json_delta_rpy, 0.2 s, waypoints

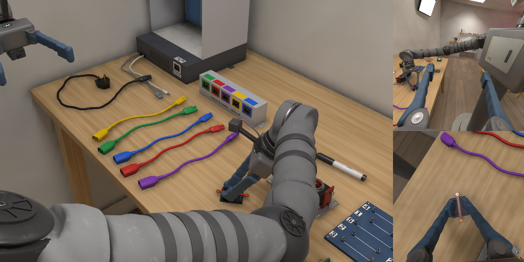R 597 -181 21, -20 46 -87, 92 39 0, 18. L 379 147 352, -29 -96 -7, -96 29 -2, 124. Camera -52 -549 756, 65 47 -60, 58 -81 -1

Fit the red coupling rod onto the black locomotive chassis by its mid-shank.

{"right": {"position": {"x": 0.3, "y": -0.3, "z": -0.4}, "rotation": {"roll": -0.2, "pitch": -0.1, "yaw": -0.2}, "grip": 0.07}, "left": {"position": {"x": 0.1, "y": -0.1, "z": 0.0}}}
